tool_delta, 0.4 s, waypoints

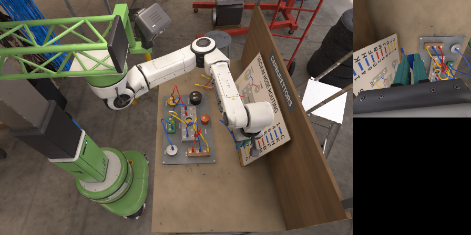R 208 747 357, -2 100 7, -98 0 -19, 12. Base. Camera 1125, -5 84 55, 100 7 0

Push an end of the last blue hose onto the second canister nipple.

R500500500500500500488 B500500500
